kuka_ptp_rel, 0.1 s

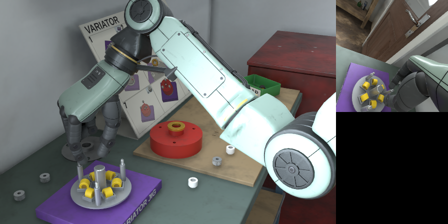R joints 14 27 95 35 -102 -66, 656 -23 901, 11 -6 -99, 45 89 0, 8, tips 20 38 149, 21 77 151, 8 54 76, -14 51 68. Torso joints 618. Camera 238 451 1278, 44 -79 -43, -88 -48 0

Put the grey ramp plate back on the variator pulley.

PTP_REL {A1 -0.03, A2 0.07, A3 0.16, A4 0.03, A5 -0.18, A6 0.16}
GRIP(7.2)
SET_middle({middle_x 0.0, middle_y 1.0, middle_z -2.8})
